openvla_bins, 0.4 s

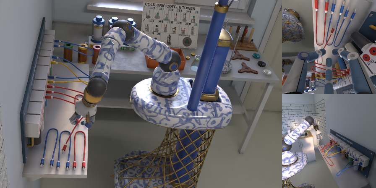R -265 112 1582, -39 55 74, -86 -50 -9, 22, tips 0 -19 147, 16 9 146, -17 9 147. Base. Camera 1253, 14 -79 -59

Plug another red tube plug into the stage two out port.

97 172 180 134 105 111 39 128 128 128 128 128 128 128 128 128 128 128 128
